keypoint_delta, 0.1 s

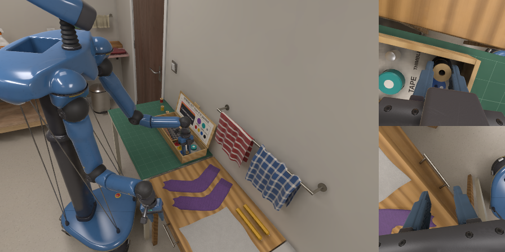R -54 1016 592, 26 97 1, -97 26 -3, 40. L 89 1050 1097, 14 97 -21, -84 0 -55, 29. Base. Camera 1108, 6 60 80, 99 -10 0

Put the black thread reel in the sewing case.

L500502500505501503496501497 B500500500
